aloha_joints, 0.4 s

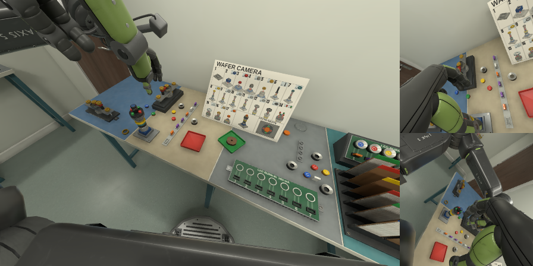R joints 147 10 -71 97 -62 79 -145, 219 111 499, 22 -7 -97, 43 90 3, 74, tips 15 3 124, 24 92 125, 6 91 125, -10 40 66, -22 39 60. L joints 132 50 -109 112 -93 74 -119, 481 201 313, 0 0 -100, -100 1 0, 63, tips 15 -7 125, 24 -85 126, 6 -86 126, -10 -41 66, -22 -39 60. Torso joints 431. Base. Head 6 50. Camera 97 11 545, 63 6 -77, 10 -99 0
[2.304, 0.877, -1.908, 1.947, -1.616, 1.298, -2.080, 0.66, 0.015, -0.007, 0.125, 0.024, -0.085, 0.126, 0.006, -0.086, 0.126, -0.010, -0.041, 0.066, -0.022, -0.039, 0.060, 2.561, 0.174, -1.231, 1.687, -1.085, 1.379, -2.524, 0.77, 0.015, 0.003, 0.124, 0.024, 0.092, 0.125, 0.006, 0.091, 0.125, -0.010, 0.040, 0.066, -0.022, 0.039, 0.060, 0.431, 0.000, 0.000, 0.000, 0.101, 0.880]

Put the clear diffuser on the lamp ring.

[2.304, 0.878, -1.908, 1.948, -1.615, 1.298, -2.080, 0.66, 0.015, -0.007, 0.125, 0.024, -0.085, 0.126, 0.006, -0.086, 0.126, -0.010, -0.040, 0.065, -0.022, -0.039, 0.060, 2.502, 0.417, -1.276, 1.929, -1.124, 1.418, -2.394, 0.77, 0.015, 0.003, 0.124, 0.024, 0.092, 0.125, 0.006, 0.091, 0.125, -0.010, 0.040, 0.066, -0.021, 0.039, 0.060, 0.431, 0.000, 0.000, 0.000, 0.100, 0.880]
